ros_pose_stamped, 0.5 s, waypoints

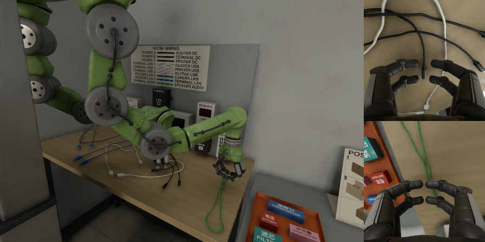R 415 -454 923, 5 0 -100, 17 99 0, 3, tips 19 -9 131, 18 10 130, -18 9 131, -18 -9 130. L 389 -133 874, -4 4 -100, -70 -72 0, 21, tips 18 19 131, 18 -18 131, -18 -18 130, -18 18 130. Base. Camera -247 -581 1336, 85 46 -28, 49 -87 6
right_pose: {position: {x: 0.4148, y: -0.4540, z: 0.9226}, orientation: {x: 0.086, y: 0.996, z: 0.000, w: 0.023}}
right_gripper: {position: 0.0030}
right_thumb: {thumb_x: 0.0187, thumb_y: -0.0093, thumb_z: 0.1307}
right_index: {index_x: 0.0184, index_y: 0.0096, index_z: 0.1301}
right_middle: {middle_x: -0.0184, middle_y: 0.0095, middle_z: 0.1306}
right_ring: {ring_x: -0.0184, ring_y: -0.0094, ring_z: 0.1305}
left_pose: {position: {x: 0.3888, y: -0.1333, z: 0.8736}, orientation: {x: -0.926, y: 0.377, z: 0.023, w: 0.011}}
left_gripper: {position: 0.0211}
left_thumb: {thumb_x: 0.0183, thumb_y: 0.0186, thumb_z: 0.1308}
left_index: {index_x: 0.0184, index_y: -0.0185, index_z: 0.1309}
left_middle: {middle_x: -0.0184, middle_y: -0.0184, middle_z: 0.1304}
left_ring: {ring_x: -0.0184, ring_y: 0.0180, ring_z: 0.1304}
base: {forward: 0.0000, left: 0.0000, turn_left: 0.000}

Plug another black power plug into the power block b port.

right_pose: {position: {x: 0.4148, y: -0.4539, z: 0.9227}, orientation: {x: 0.086, y: 0.996, z: 0.000, w: 0.023}}
right_gripper: {position: 0.0026}
right_thumb: {thumb_x: 0.0187, thumb_y: -0.0096, thumb_z: 0.1304}
right_index: {index_x: 0.0184, index_y: 0.0099, index_z: 0.1303}
right_middle: {middle_x: -0.0184, middle_y: 0.0090, middle_z: 0.1303}
right_ring: {ring_x: -0.0184, ring_y: -0.0097, ring_z: 0.1303}
left_pose: {position: {x: 0.3889, y: -0.1324, z: 0.8458}, orientation: {x: -0.926, y: 0.377, z: 0.022, w: 0.011}}
left_gripper: {position: 0.0208}
left_thumb: {thumb_x: 0.0183, thumb_y: 0.0185, thumb_z: 0.1308}
left_index: {index_x: 0.0184, index_y: -0.0186, index_z: 0.1308}
left_middle: {middle_x: -0.0184, middle_y: -0.0181, middle_z: 0.1303}
left_ring: {ring_x: -0.0184, ring_y: 0.0181, ring_z: 0.1303}
